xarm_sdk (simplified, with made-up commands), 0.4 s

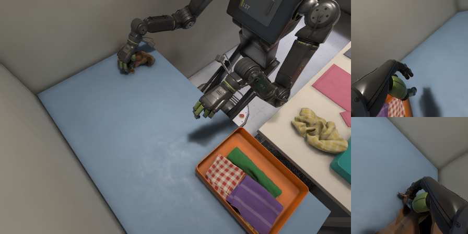R 564 -332 14, 6 0 -100, 99 14 6, 0, tips 16 45 121, 23 60 125, 6 59 124, -10 43 56, -22 42 51. L 531 159 181, 20 -2 -98, -97 9 -21, 30, tips 15 -24 125, 24 -69 125, 6 -70 125, -10 -40 66, -21 -39 60. Base. Camera 874 347 830, -34 -32 -88, -76 65 5
right.set_servo_cartesian([564.5, -332.4, 14.2, 176.4, 0.3, 98.2])
right.set_gripper_position(0)
right.move_thumb(16.4, 44.5, 121.0)
right.move_index(22.9, 59.6, 124.8)
right.move_middle(6.1, 58.9, 124.4)
right.move_ring(-9.9, 43.2, 55.6)
right.move_little(-21.8, 41.6, 50.7)
left.set_servo_cartesian([531.1, 159.0, 180.7, -168.1, -0.2, -95.1])
left.set_gripper_position(266)
left.move_thumb(15.0, -24.4, 124.6)
left.move_index(23.8, -69.3, 125.3)
left.move_middle(6.4, -69.6, 125.5)
left.move_ring(-9.8, -40.1, 65.7)
left.move_little(-21.4, -38.9, 59.8)
base.move(0.0, 0.0, 0.0)

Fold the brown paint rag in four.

right.set_servo_cartesian([565.0, -331.7, 29.7, 176.3, 0.3, 98.2])
right.move_thumb(17.4, 58.8, 114.8)
right.move_index(21.9, 48.6, 120.8)
right.move_middle(5.1, 48.8, 119.5)
right.move_ring(-10.3, 42.8, 55.6)
right.move_little(-21.2, 41.0, 51.2)
left.set_servo_cartesian([531.0, 158.9, 180.8, -168.0, -0.2, -95.1])
left.set_gripper_position(267)
left.move_thumb(14.8, -24.0, 124.5)
left.move_index(23.8, -69.6, 125.5)
left.move_middle(6.4, -69.5, 125.0)
left.move_ring(-9.8, -40.0, 65.6)
left.move_little(-21.2, -39.1, 59.9)
base.move(0.2, 0.0, 0.0)
